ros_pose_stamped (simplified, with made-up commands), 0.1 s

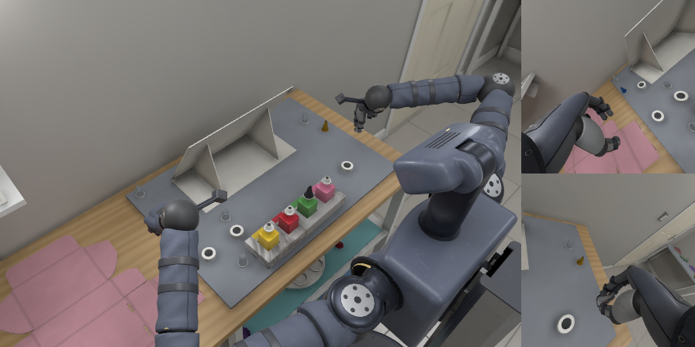R 497 -371 1033, 0 0 -100, 67 -75 0, 10, tips 15 33 124, 24 57 126, 6 59 125, -10 43 56, -22 41 51. L 490 350 1113, 0 0 -100, -100 10 0, 40, tips 15 -20 125, 24 -74 125, 7 -74 125, -10 -41 66, -22 -39 60. Base. Camera -85 600 1985, 50 -45 -74, -67 -74 1
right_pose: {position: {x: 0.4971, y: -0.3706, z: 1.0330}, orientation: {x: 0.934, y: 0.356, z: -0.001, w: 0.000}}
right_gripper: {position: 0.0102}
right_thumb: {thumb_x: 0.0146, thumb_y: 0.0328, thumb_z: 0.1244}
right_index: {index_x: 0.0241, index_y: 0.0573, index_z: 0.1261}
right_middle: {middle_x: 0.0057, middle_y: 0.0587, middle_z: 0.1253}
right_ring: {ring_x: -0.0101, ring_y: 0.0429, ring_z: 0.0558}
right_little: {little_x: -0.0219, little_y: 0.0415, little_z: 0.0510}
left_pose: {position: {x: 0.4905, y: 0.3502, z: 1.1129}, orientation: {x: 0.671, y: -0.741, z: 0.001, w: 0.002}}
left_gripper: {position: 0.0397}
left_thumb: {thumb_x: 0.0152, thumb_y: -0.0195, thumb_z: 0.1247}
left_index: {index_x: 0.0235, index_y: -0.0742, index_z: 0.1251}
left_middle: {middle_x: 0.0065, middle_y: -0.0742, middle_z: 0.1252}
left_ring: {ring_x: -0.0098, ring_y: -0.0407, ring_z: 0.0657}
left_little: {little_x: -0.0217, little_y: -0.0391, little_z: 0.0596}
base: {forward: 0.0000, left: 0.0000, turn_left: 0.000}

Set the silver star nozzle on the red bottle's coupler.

right_pose: {position: {x: 0.4963, y: -0.3671, z: 1.0469}, orientation: {x: 0.930, y: 0.369, z: -0.001, w: 0.000}}
right_gripper: {position: 0.0000}
right_thumb: {thumb_x: 0.0175, thumb_y: 0.0476, thumb_z: 0.1196}
right_index: {index_x: 0.0225, index_y: 0.0481, index_z: 0.1232}
right_middle: {middle_x: 0.0058, middle_y: 0.0527, middle_z: 0.1224}
right_ring: {ring_x: -0.0102, ring_y: 0.0431, ring_z: 0.0556}
right_little: {little_x: -0.0213, little_y: 0.0409, little_z: 0.0516}
left_pose: {position: {x: 0.4905, y: 0.3501, z: 1.1129}, orientation: {x: 0.671, y: -0.741, z: 0.001, w: 0.002}}
left_gripper: {position: 0.0399}
left_index: {index_x: 0.0235, index_y: -0.0744, index_z: 0.1252}
left_middle: {middle_x: 0.0065, middle_y: -0.0738, middle_z: 0.1252}
left_ring: {ring_x: -0.0095, ring_y: -0.0403, ring_z: 0.0651}
left_little: {little_x: -0.0213, little_y: -0.0391, little_z: 0.0589}
